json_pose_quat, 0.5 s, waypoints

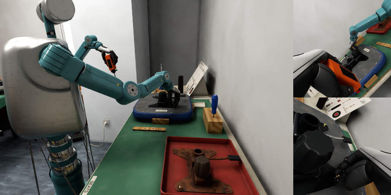R 680 -127 93, -1 0 -100, 100 9 -1, 1, tips 16 37 124, 24 56 125, 7 50 125. L 416 252 347, 15 -15 -98, -69 69 -21, 36, tips 16 -22 124, 21 -72 126, 4 -73 125. Base. Camera 44 -945 492, 45 83 -32, 87 -49 -5
{"right": {"position": [0.680, -0.127, 0.093], "rotation": [0.002, -0.676, -0.737, 0.003], "gripper": 0.001, "thumb": [0.016, 0.037, 0.124], "index": [0.024, 0.056, 0.125], "middle": [0.007, 0.050, 0.125]}, "left": {"position": [0.416, 0.252, 0.347], "rotation": [0.041, -0.383, 0.918, -0.097], "gripper": 0.036, "thumb": [0.016, -0.022, 0.124], "index": [0.021, -0.072, 0.126], "middle": [0.004, -0.073, 0.125]}, "base": [0.000, 0.000, 0.000]}

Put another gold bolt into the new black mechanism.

{"right": {"position": [0.681, -0.129, 0.090], "rotation": [-0.002, -0.679, -0.734, 0.000], "gripper": 0.000, "thumb": [0.017, 0.042, 0.123], "index": [0.023, 0.051, 0.124], "middle": [0.007, 0.051, 0.125]}, "left": {"position": [0.415, 0.252, 0.348], "gripper": 0.021, "thumb": [0.019, -0.052, 0.115], "index": [0.020, -0.050, 0.119], "middle": [0.004, -0.065, 0.123]}}
